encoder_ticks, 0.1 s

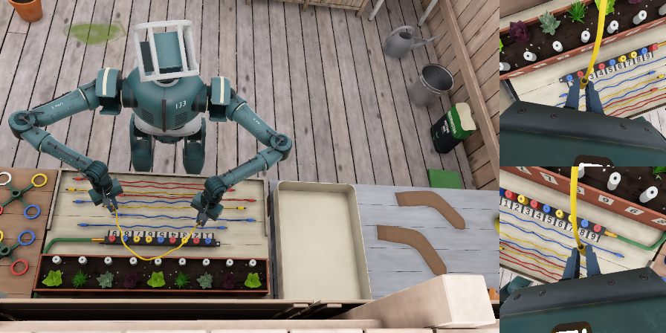R joints 99 56 -102 120 81 -67 34, 448 -180 229, 28 17 -95, 54 -84 1, 12. L joints 99 46 -95 104 88 -73 27, 511 159 276, 28 -17 -94, -54 -84 -1, 12. Torso joints 458. Base. Camera 1037 92 1775, -45 15 -88, 3 99 16
3176,2682,884,3412,2973,1281,2430,12,3177,2572,970,3233,3048,1216,2353,12,458,0,0,2048

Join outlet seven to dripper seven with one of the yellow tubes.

3152,2656,890,3415,2887,1338,2510,0,3157,2489,972,3180,2980,1282,2429,0,458,0,0,2048
